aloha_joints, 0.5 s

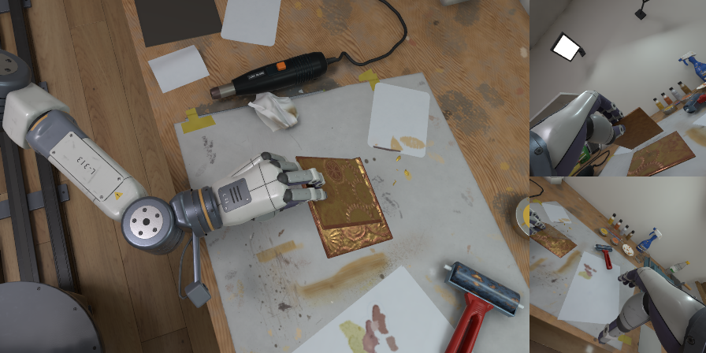R joints 68 44 -44 108 53 -98 44, 586 -227 218, 0 0 -100, 100 0 0, 96, tips 15 -12 123, 21 106 124, 4 106 125, -13 107 122, -28 104 102. L joints 47 23 -68 91 -46 -59 92, 707 59 106, 87 0 -50, -50 0 -87, 0, tips 14 -40 124, 23 -53 125, 5 -53 125, -10 -43 56, -22 -42 51. Torso joints 586. Camera 547 -95 694, 16 31 -94, 95 -31 6
[0.822, 0.406, -1.186, 1.592, -0.801, -1.032, 1.601, 0.00, 0.014, -0.040, 0.124, 0.023, -0.053, 0.125, 0.005, -0.053, 0.125, -0.010, -0.043, 0.056, -0.022, -0.042, 0.051, 1.185, 0.772, -0.772, 1.883, 0.919, -1.714, 0.770, 1.00, 0.015, -0.012, 0.123, 0.021, 0.106, 0.124, 0.004, 0.106, 0.125, -0.013, 0.107, 0.122, -0.028, 0.104, 0.102, 0.586]

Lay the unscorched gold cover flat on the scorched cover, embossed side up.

[0.858, 0.324, -1.176, 1.425, -0.754, -0.957, 1.605, 0.00, 0.014, -0.045, 0.122, 0.023, -0.050, 0.124, 0.005, -0.050, 0.124, -0.010, -0.043, 0.056, -0.021, -0.041, 0.051, 1.184, 0.773, -0.771, 1.883, 0.919, -1.712, 0.771, 1.00, 0.015, -0.012, 0.123, 0.021, 0.106, 0.124, 0.004, 0.106, 0.125, -0.013, 0.107, 0.122, -0.028, 0.104, 0.102, 0.586]
